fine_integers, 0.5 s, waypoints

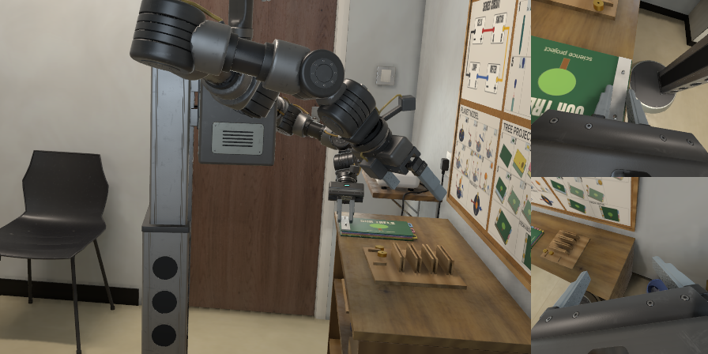R 342 -524 316, 71 25 -66, 38 -92 7, 110. L 417 252 34, -12 -68 -72, -98 18 0, 25. Base. Camera -36 -1546 544, 11 97 -21, 99 -10 5
34203,-52397,31569,-27152,-5826,-12374,11000,41708,25212,3395,15858,-19028,6442,2469,0,0,0

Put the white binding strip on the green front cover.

34269,-52408,31541,-27152,-5826,-12368,11000,41526,25484,3140,15867,-19021,6415,971,3,11,2
